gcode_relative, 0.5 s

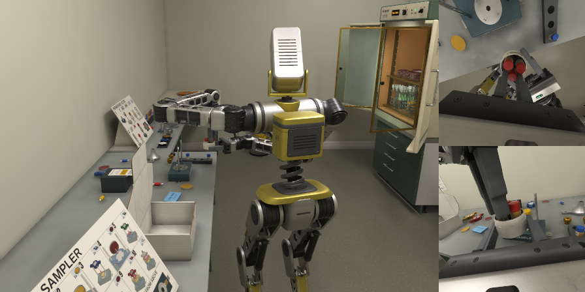R 380 242 138, -8 100 0, 100 8 0, 57. L 368 228 182, 0 0 -100, 67 -74 -1, 18. Base. Camera -1305 648 687, 92 -25 -30, -27 -96 -1

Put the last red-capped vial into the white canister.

T1 G91 G1 X0.0 Y0.0 Z0.0 A0.0 B0.0 C0.0 S46.8
T2 G91 G1 X0.1 Y0.0 Z12.7 A0.0 B0.0 C0.0 S26.3
